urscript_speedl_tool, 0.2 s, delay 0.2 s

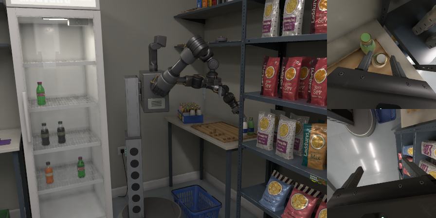R 311 296 1872, -1 100 0, 91 1 42, 110. L 643 549 2280, 57 79 -25, -40 0 -91, 51. Base. Camera 1499, 0 20 98, 100 2 0

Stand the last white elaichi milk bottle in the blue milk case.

speedl(in_tool([0.000, 0.000, 0.000, 0.00, 0.00, 0.00]), a=5) # right
rq_move(0) # right
speedl(in_tool([0.007, -0.002, -0.006, 0.00, 0.00, 0.00]), a=5) # left
rq_move(211) # left
set_base([0.000, 0.000, 0.00])
